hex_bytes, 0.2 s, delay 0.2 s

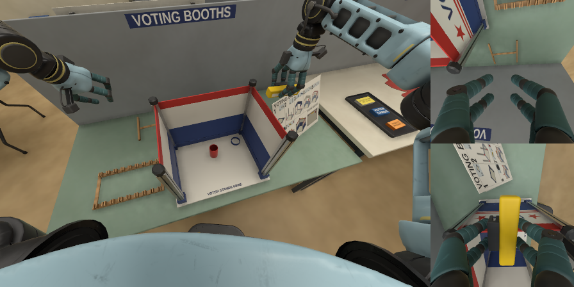R 240 318 449, -5 100 -1, 26 0 -97, 37, tips 18 -26 130, 19 28 131, -19 27 131, -19 -27 130. L -368 297 388, -4 85 52, -99 5 -16, 28, tips 18 22 131, 19 -22 132, -19 -22 131, -19 22 131. Base. Camera 729, 0 83 56, 100 0 0

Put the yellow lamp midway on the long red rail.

6D27698647F681E7F1CBB800800800800800800800800800800800800800805801800800800BFE800800800800800800800800800800800800800800800
